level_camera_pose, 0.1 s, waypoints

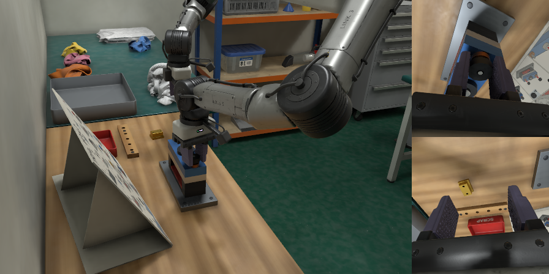R -78 467 1188, 0 100 0, 33 0 -94, 70. L -21 506 867, 0 100 0, -83 0 -55, 29. Base. Camera 633, 1 46 89, 100 -2 0
R481617547500600500533500406070 L495626467500600500417500445029 B500500500

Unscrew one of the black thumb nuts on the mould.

R480617547500600500534500406070 L495627467500600500473500404020
